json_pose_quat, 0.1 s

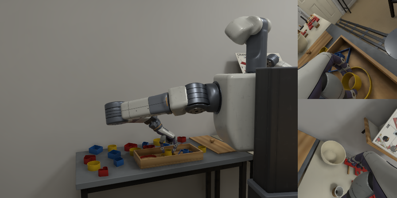R 556 -285 1141, 0 0 -100, 100 0 0, 96, tips 15 -12 123, 21 106 124, 4 106 125, -13 107 122, -28 104 102. L 450 276 852, 0 0 -100, 1 100 0, 35, tips 15 -19 124, 24 -68 125, 6 -69 125, -10 -43 56, -22 -42 51. Base. Camera -766 446 1281, 99 -5 -11, -6 -100 -3
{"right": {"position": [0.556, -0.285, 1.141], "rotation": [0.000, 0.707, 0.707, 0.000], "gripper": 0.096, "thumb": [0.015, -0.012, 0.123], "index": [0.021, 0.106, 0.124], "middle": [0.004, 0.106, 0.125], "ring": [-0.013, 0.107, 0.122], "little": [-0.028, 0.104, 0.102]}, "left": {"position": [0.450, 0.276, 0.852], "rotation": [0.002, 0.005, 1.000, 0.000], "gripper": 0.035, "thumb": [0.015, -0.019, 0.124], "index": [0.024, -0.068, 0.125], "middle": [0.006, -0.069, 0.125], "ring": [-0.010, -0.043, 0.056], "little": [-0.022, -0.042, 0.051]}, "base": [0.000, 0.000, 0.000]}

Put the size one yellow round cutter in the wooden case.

{"left": {"position": [0.451, 0.276, 0.843], "rotation": [0.003, 0.005, 1.000, 0.000], "gripper": 0.020, "thumb": [0.016, -0.028, 0.123], "index": [0.023, -0.063, 0.124], "middle": [0.006, -0.064, 0.124], "little": [-0.021, -0.042, 0.051]}}
